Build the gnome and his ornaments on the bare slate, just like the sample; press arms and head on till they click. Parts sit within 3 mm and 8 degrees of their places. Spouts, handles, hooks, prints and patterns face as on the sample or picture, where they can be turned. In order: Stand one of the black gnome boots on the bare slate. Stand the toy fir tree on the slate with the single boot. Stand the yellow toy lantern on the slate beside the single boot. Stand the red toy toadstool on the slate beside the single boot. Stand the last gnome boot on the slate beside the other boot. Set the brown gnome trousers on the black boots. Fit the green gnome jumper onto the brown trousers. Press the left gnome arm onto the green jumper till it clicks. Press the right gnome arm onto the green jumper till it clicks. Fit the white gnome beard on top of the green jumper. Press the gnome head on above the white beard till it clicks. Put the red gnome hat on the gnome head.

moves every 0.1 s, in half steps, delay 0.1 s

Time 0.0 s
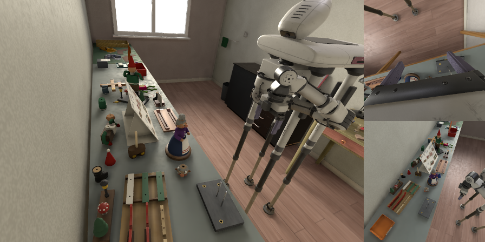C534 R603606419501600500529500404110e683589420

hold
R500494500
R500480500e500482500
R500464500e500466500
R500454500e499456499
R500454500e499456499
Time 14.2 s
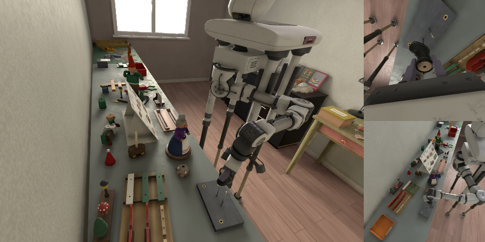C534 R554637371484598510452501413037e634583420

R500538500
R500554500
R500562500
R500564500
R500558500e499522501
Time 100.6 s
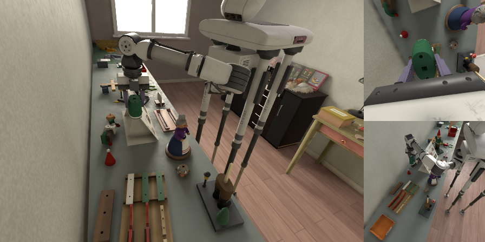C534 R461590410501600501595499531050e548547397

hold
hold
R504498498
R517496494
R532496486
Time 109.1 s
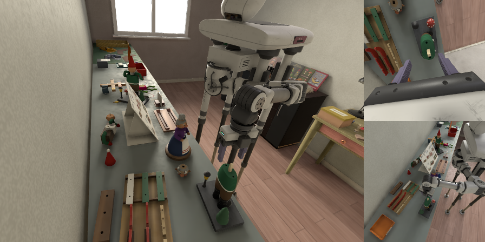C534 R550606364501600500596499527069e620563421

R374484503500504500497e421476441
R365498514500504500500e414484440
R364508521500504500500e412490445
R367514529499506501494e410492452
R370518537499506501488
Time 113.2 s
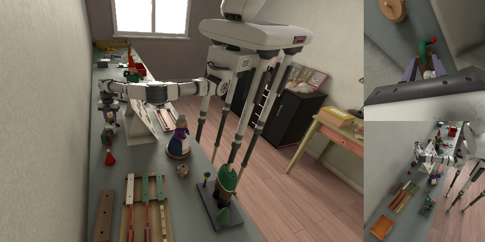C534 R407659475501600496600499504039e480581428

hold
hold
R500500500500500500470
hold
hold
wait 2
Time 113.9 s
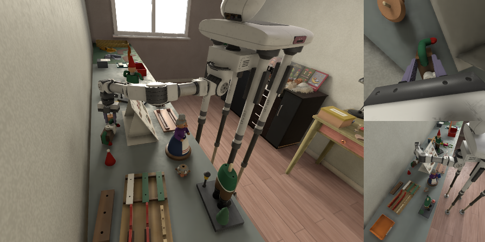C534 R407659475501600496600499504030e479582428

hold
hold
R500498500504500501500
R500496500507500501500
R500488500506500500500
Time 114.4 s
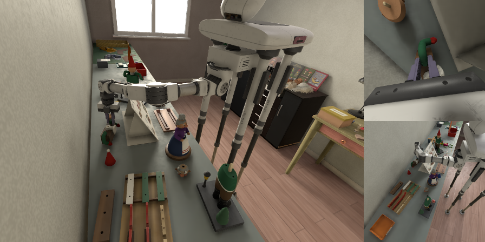C534 R407659475501600497600499504018e480582428

R500482500
R500478500
R500480500
R500488500
R500496500
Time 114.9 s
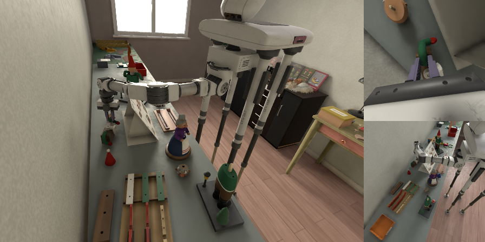C534 R407655475501600499600499504018e481581427

hold
hold
R501486499e500488500
R500470494e501480499
R502448480e510470490
R504434463e518464481
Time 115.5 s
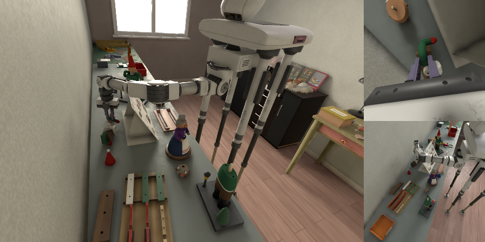C534 R407652475501600499600499504018e481579427

R510426433500498500500e533464465
R519424409501496499500e546462453
R530430394501496499500e559462445
R538440391500496500500e566466444
R545450389499494499500e569472446
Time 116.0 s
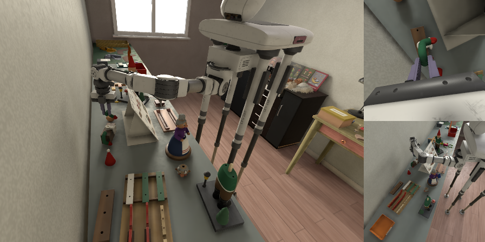C534 R412632455501600500600499507018e492568416

R551452389e572478449
R560456392500496497500e577480452
R567458393500494500500e586476454
R574462397499494499500e589478460
R578462401500494497500e589480465
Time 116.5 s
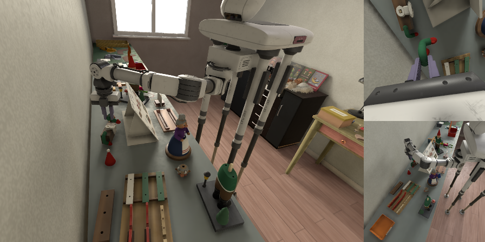C534 R427619426501600499599499511018e513562402

R583466405500494497500e591484470
R587468409499494499500e594484475
R592468413500494500500e597486481
R596468417501494499500e597486486
R602470420500494497500e597488492
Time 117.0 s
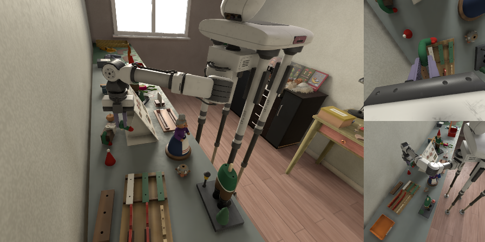C534 R451610401502600499599498517018e539557395

R605472425e596488499
R608474431499496499500e599494505
R612476435500494500500e598496509
R615478440501494499500e600496516
R620480447500494497500e597498522
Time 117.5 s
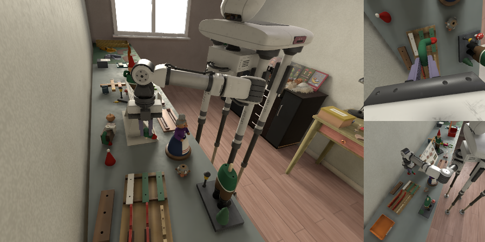C534 R480603381502600499598498521018e567555395

R621482454499494499500e597500527
R624486460499494499500e596504532
R627492465e595506539
R628498474501496499500e592510545
R628504482501496499500e591516549
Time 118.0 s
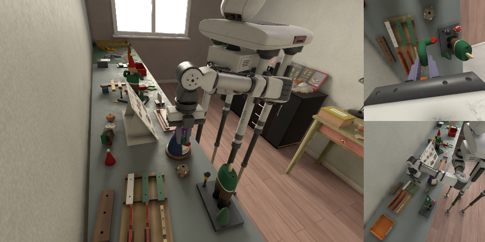C534 R513598370503600499596497526018e594556404

R626514491500496497500e587520553
R613530499e578524554
R594542505501498499500e567528548
R563548506500498500500
R536548506
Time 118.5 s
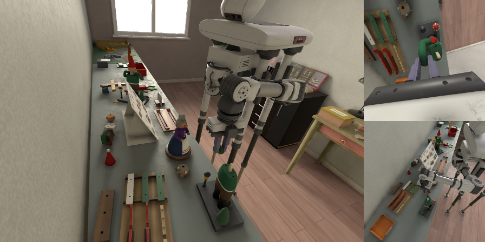C534 R545604368504600500596496529018e616562418

R516538504
R506526500
R500514500
R500506500
hold
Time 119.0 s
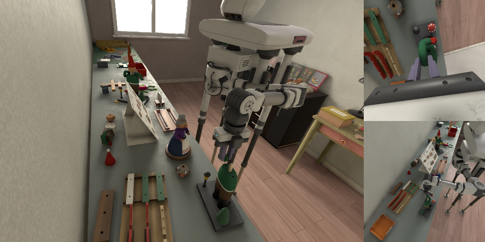C534 R550613369504600499596497529018e621567421

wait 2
R501500501
R503502503
R504502504
R507504504
R509504505
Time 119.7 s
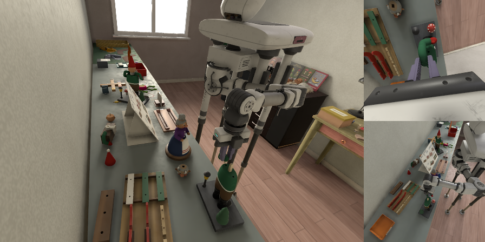C534 R550614370504600499596497529018e621567421

R507504507
R507504507
R506506505
R506508505
R507510504
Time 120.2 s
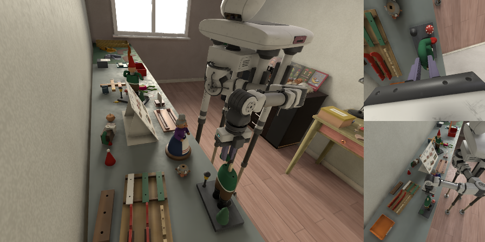C534 R552615371504600499596497529018e623569423

R506510503e503498506
R501510501
R499510501
R500510500
R500510500
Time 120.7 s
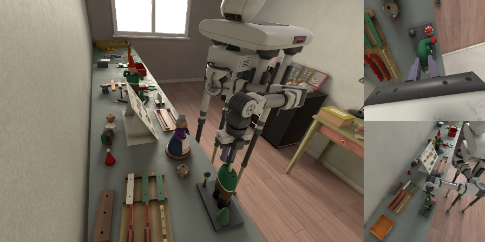C534 R553618372504600499596497529018e624569424

R500510500
R500512500
R500512500
R500510500
R500510500
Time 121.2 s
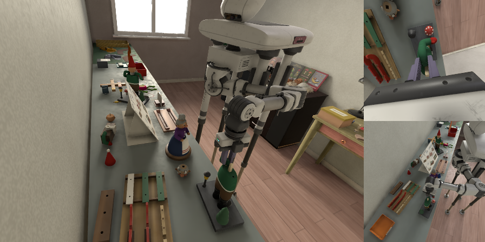C534 R553621372504600500596497529018e624571424

R500510500
R500510500
R500512500
R500516500
R501520499
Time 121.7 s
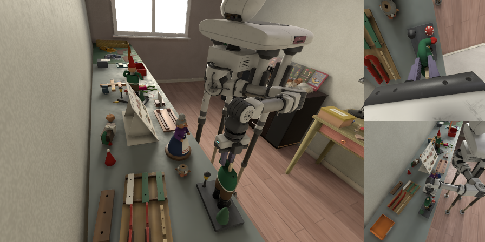C534 R553622372503600499596497529018e624572424

R499502499
R500502500
hold
hold
hold
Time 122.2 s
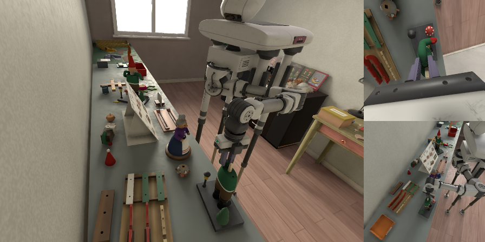C534 R553622372503600500596497529018e625572424

hold
R500500500500500500519
hold
hold
hold
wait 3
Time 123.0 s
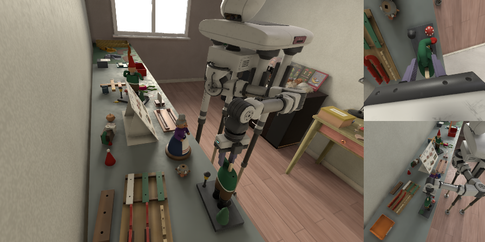C534 R553623372503600500596497529037e625573424

R500490500
R500476500
R494454500
R485440502
R455444507e469460477
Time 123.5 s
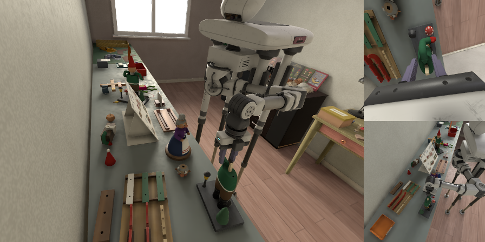C534 R553617372503600499596497529037e624570424

R424458514501502499500
R398478522501504499500
R381494531501506501500e428480442
R376506540500506503500e424486443
R377514544501506501500e416490444
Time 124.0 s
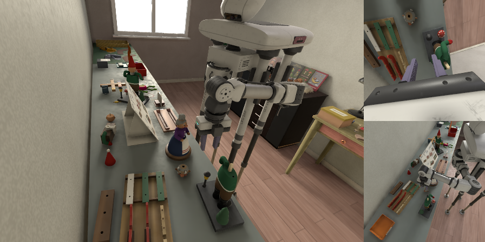C534 R535608376504600500596496527037e611562413

R379520546501506501500e413496447
R380524547501506501500e406498451
R380526550501506501500e402502456
R382526551500508503500e397504461
R383528555500508503500e397508467
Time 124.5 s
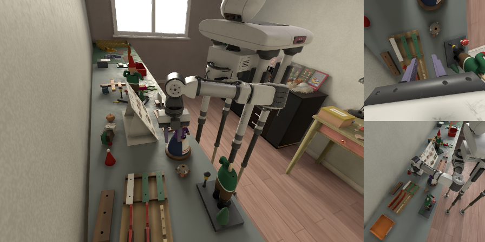C534 R498613389504600501598496521037e585560398

R386530558503506503500e390508474
R388532559503506503500e388508483
R389532561501508501500
R389532564501508501500
R391534565501506501500e386518506
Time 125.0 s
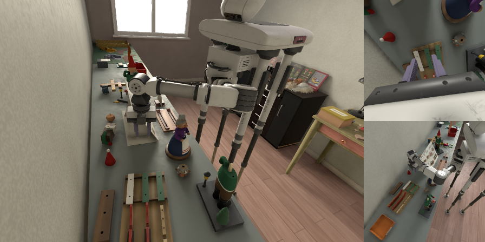C534 R467621404503600502599497515037e555563392

R394536568501506501500e386518514
R395536569500506503500e390522521
R397538570500506503500e391524530
R399540570501506501500e391528538
R402542573501506501500e400528543
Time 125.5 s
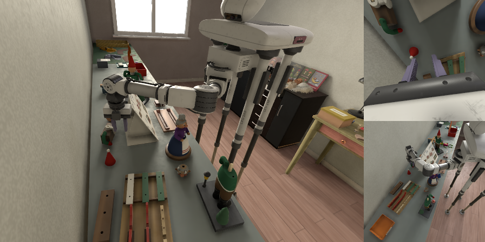C534 R438631423502600503600498509037e523569396

R407544574501506501500e400530552
R418546571e413530553
R432546562500502503500e427532549
R449546549500502503500e448532539
R466542534e462526530
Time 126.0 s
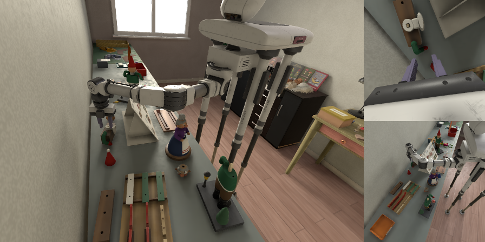C534 R415642440502600504600498505037e497577410

R481532518e479520516
R492522509e490510507
R497514503
hold
hold
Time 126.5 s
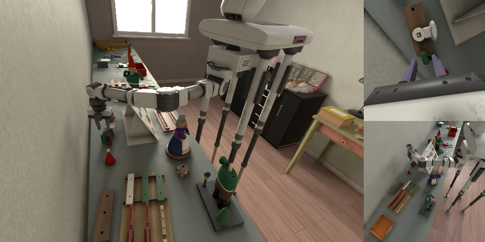C534 R408651447501600504600499504037e492581414

hold
hold
R501508501
R501518501
R501530501
R500534503
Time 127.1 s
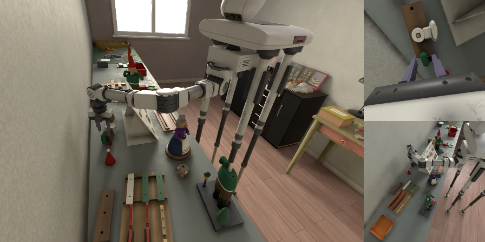C534 R409654447501600504600499504037e492582414

R500530503
R500520500
hold
hold
R500500500500500500471
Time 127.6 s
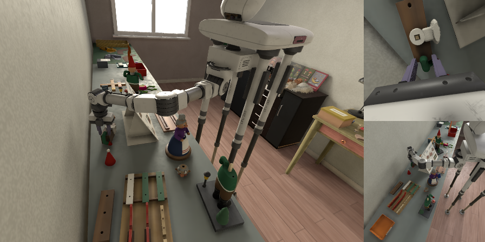C534 R408659447501600504600499504037e491586414

hold
hold
hold
hold
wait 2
R500498500497500500500
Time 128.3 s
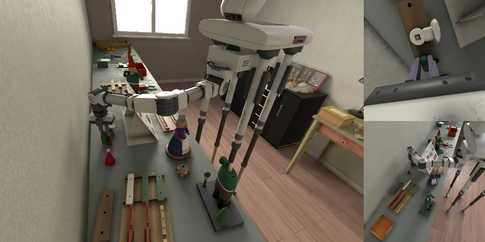C534 R408659447501600504600499504018e491586414

R500496500494500500500
R500490500494500500500
R500482500
R500478500
R500480500
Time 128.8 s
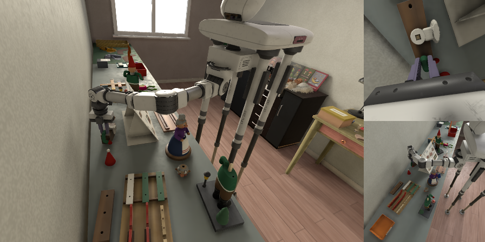C534 R408656447501600501600499504018e491584415

R500488500
hold
hold
hold
R501486499e500486500
R505472491e508474494
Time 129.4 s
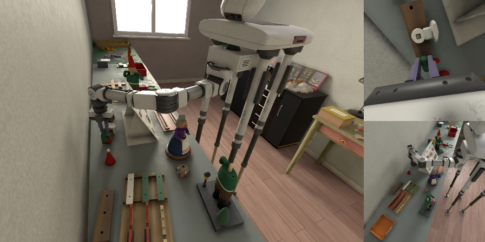C534 R409654447501600501600499504018e491583415

R520456472
R539446455500498500500
R560440435500496500500
R578442422501496499500e581464445
R587444417501496499500e594462445
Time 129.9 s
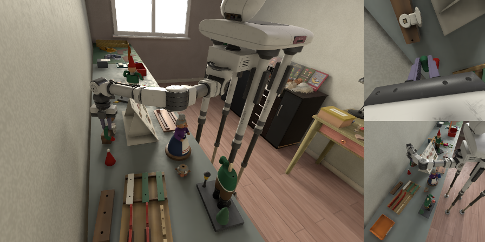C534 R419641436500600500600500506018e501575407

R592448416500496497500e599464452
R596452417500496497500e605470458
R599456420501494499500e609474465
R600456421501494499500e609474473
R602458423500494497500e611480480
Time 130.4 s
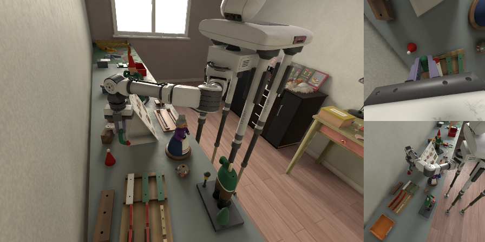C534 R445628414501600501599499511018e529566395

R605458425500494497500e611480489
R605460425500494500500e612480497
R608460428501494499500e609486503
R609462429500494497500e605488510
R609464429500494497500e601486517
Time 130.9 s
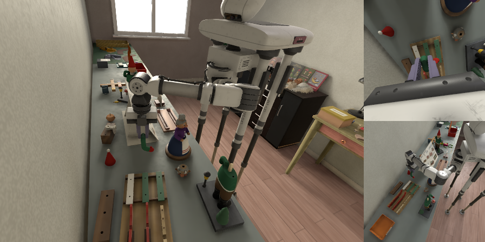C534 R474616394502600502599498516018e560561393

R611464434500494497500e599488523
R612466435500494497500e593494526
R614468436500494500500e590496532
R617470439500494500500e586498536
R618472440500494497500e579500538
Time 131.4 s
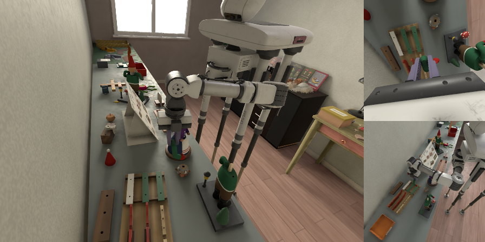C534 R502608378503600502598497521018e587559400

R620476442500494497500e571500538
R620480445501494499500e567502540
R623488450501494499500e564508540
R623498453e558510540
R610518460499496499500
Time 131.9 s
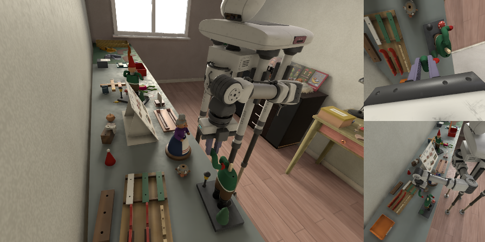C534 R538602362503600503596496527018e607560411

R594536470
R563548482
R535550492
R514542497e510512507
R504528498e503508500
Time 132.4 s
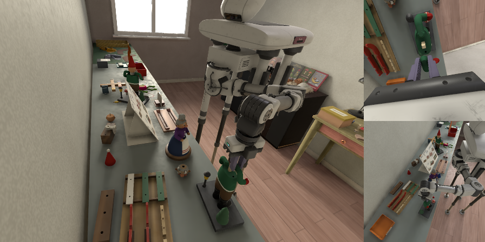C534 R557612357503600503596496528018e618567418

R500514500e500508497
Re500502500
hold
R500500500
hold
hold
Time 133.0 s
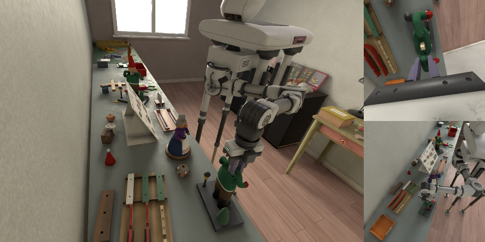C534 R557615357503600502596496528018e618568418

R501502501
R503504503
R504506501
R504508501
R503510503
R501510501
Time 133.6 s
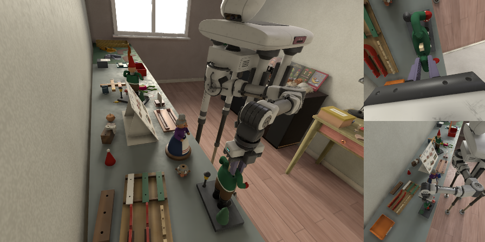C534 R558616357503600502596496528018e619569419

R500510500500498500500
R500510500
R500510500
R500510500
R500510500
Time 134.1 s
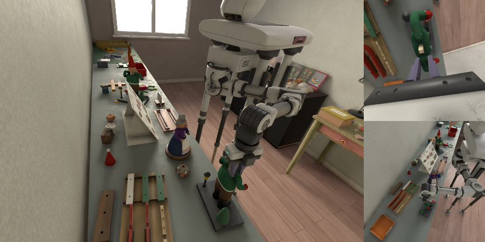C534 R558619357503600502596496529018e619571419

R500510500
R500510500
R500510500
R500510500
R501512499
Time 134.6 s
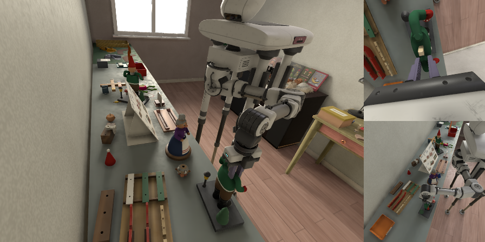C534 R558622357503600502596496529018e620572419

R501514499
R500518500
R500522500
R500502500
hold
hold
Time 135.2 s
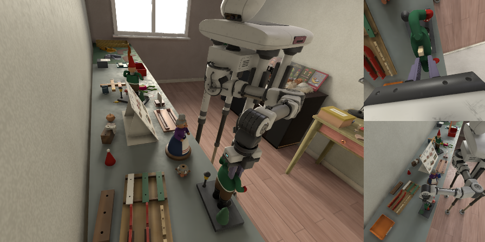C534 R558622357503600502596496529018e620573419

hold
hold
hold
R500502500501500499519
hold
hold
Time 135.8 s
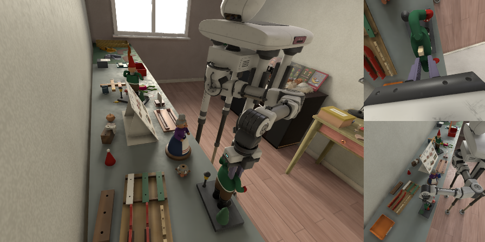C534 R558622357503600503596496529018e620573419

R500500500
hold
hold
R500494500
R500482500
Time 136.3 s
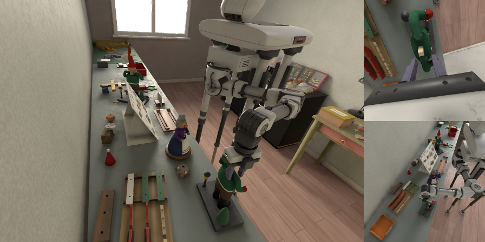C534 R558622357504600503596496529037e620573418

R497466500
R489446500
R466436501500502500500e477462487
R431442507499502501500e462464473
R402456515499502501500e448470462
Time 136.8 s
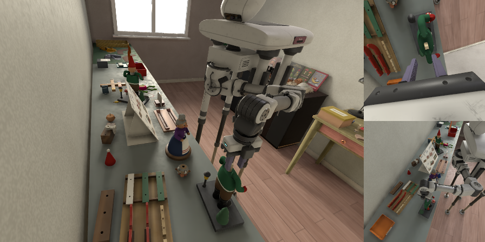C534 R553610358503600503596496528037e617567417

R382470524500502503500e439478457
R375482532500504503506e432480456
R376490540e428482457
R377496547499504501512e428488460
R377502553500504503500e425492463
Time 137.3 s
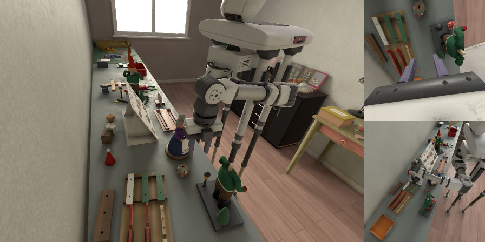C534 R520603365502600502597497526049e600561406

R378504556500504503507e424492468
R382506560500504503500e418492471
R384506564500504503507e414490475
R385508568500504503500
R388510571499504504506
